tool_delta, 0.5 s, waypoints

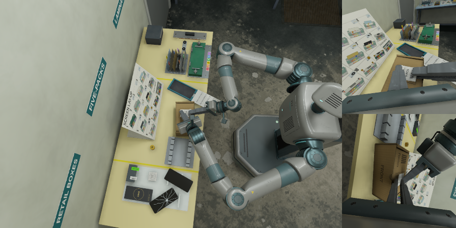R 33 1250 454, -88 48 2, -48 -88 1, 9. L -28 1250 454, -31 60 74, 93 3 37, 0. Base. Camera 1360, -7 94 34, 100 7 0

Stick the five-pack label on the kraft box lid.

R477536452500500500540 L494507501498498500500 B500500500
